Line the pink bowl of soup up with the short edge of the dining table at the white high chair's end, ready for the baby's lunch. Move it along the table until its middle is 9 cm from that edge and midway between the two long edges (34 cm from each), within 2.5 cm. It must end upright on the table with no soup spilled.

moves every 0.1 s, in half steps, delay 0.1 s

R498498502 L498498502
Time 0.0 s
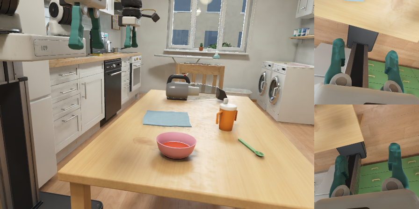C515 R467502361500600500482500402072e413412404 L475502465500600500483500402072e420406500

R505500514500504500500
R516504531500508498500
R529510555500516496500
R540520576502522496500
R546532586502526494500
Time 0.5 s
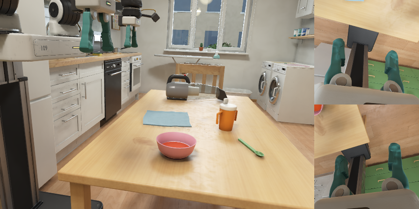C515 R472504369502600500474501403072e414411406 L475502465500600500483500402072e420406500

R548540586502528494500
R546546584502528494500
R544552582502528494500
R544556580502528494500
R544560578502528494500
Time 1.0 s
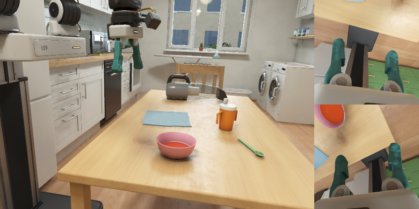C515 R483514388505600501454503411072e422415412 L475502465500600500483500402072e420406500

R540562572502526492500
R540566570502526492500
R538570570502528492500
R537572568502528492500
R535572564502528494500
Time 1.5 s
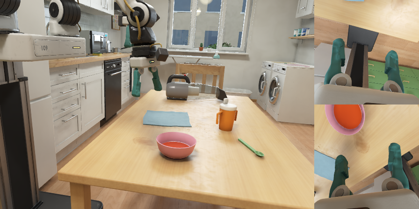C515 R495534409511599500431508428072e434425419 L475502465500600500483500402072e420406500

R535576564504528494500
R535576560502528492500
R533576556502526492500
R524566545502522494500
R518550531502516494500
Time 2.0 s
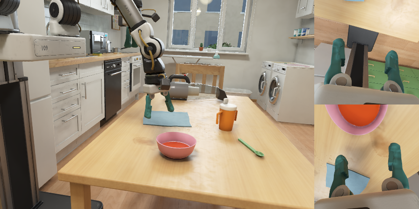C515 R504554425515599499416512447072e444441430 L475502466500600500483500402072e420405500

R511528519500510496500
hold
R500500500500500498500
hold
hold
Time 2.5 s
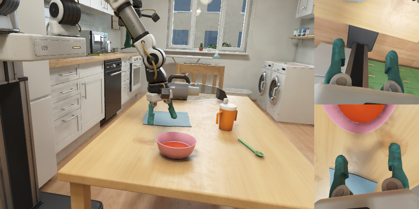C515 R506560428517598498413514452072e446448434 L475502466500600500483500402072e420405500

hold
hold
R496496500
hold
R498496500
hold
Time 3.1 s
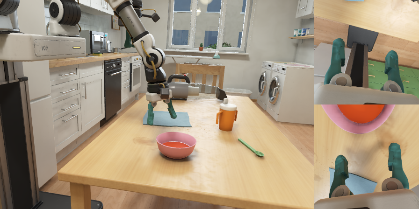C515 R506559428517598498414514452072e446448434 L475502466500600500483500402072e420406500

hold
R498502500
R498516502500502500500
R500532502
R504548500500504500500
R508554494
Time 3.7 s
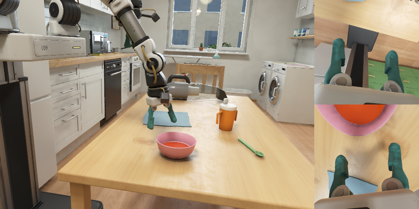C515 R506564428517599498413514453072e447451434 L475502466500600500483500402072e420406500

R511540483
R515520473
R515506471
R511500473
R509498478
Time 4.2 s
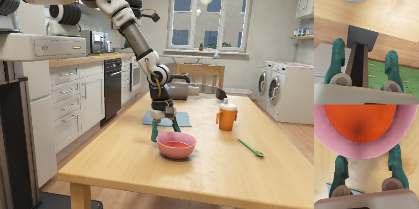C515 R510572423517599497412514454072e449461431 L475502466500600500483500402072e420405500

R511496475500502500500
R515498471
R516498463
R522498455
R526498451
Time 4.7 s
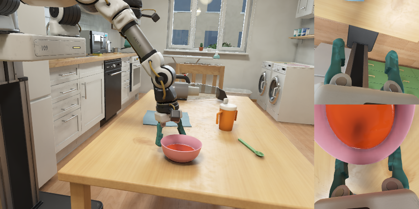C515 R514572415517599498412514454072e450465426 L475502466500600500483500402072e420406500

R524498451
R522498453
R518498459
R514498467
R511498475
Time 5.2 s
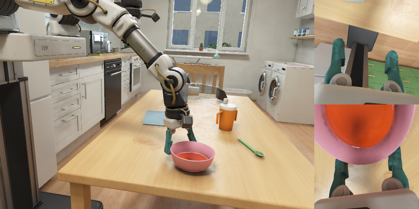C515 R520572403516599497412513455072e449473419 L475502465500600500483500402072e420405500

R507498484
hold
hold
R498498502
hold
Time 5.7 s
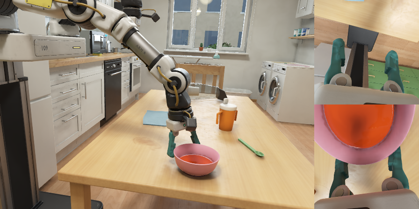C515 R522572400517599497412514454072e449477416 L475502465500600500483500402072e420405500

hold
R491488514
R483476529
R478452535
R472432533
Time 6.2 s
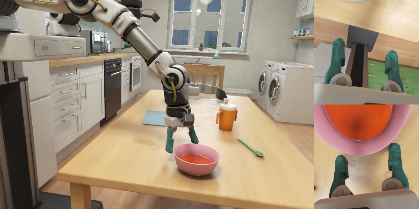C515 R520569403517599497412514454072e449472418 L475502465500600500483500402072e420405500

R469418530
R467416524
R465418520
R465424520
R471440515
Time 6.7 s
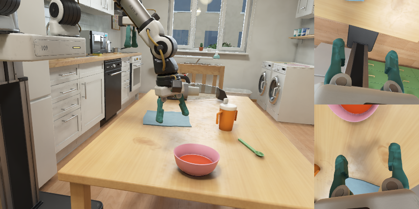C515 R512549410518598497412515454072e446447424 L475502466500600500483500402072e420406500

R479460511
R488478507
hold
hold
hold
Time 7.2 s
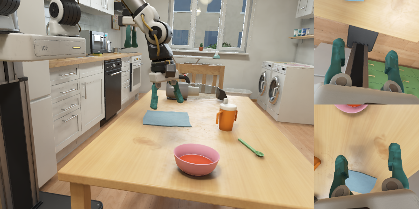C515 R509542412517599497412514454072e443437426 L475502466500600500483500402072e420406500

hold
R498498500
hold
hold
hold
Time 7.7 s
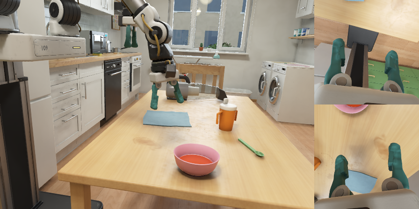C515 R509542412517599497412514455072e443438426 L475502466500600500483500402072e420406500

hold
hold
hold
hold
hold
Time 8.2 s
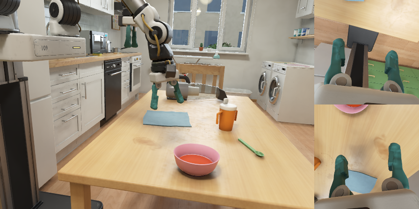C515 R509542412517599497412514455072e443438426 L475502466500600500483500402072e420406500

hold
hold
hold
hold
hold
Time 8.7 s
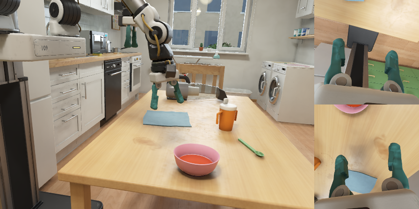C515 R509542412517599497412514455072e443438426 L475502466500600500483500402072e420406500

done
